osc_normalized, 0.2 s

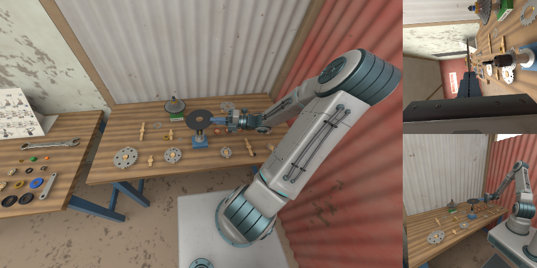R 465 31 219, 32 94 -14, -4 -13 -99, 1. Base. Head -7 52. Camera -2 141 730, 61 -7 -79, -12 -99 0

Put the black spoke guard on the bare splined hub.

[-0.006, -0.026, -0.056, 0.007, 0.000, 0.008, 1.00, 0.000, 0.000, 0.000, 0.000, 0.000]
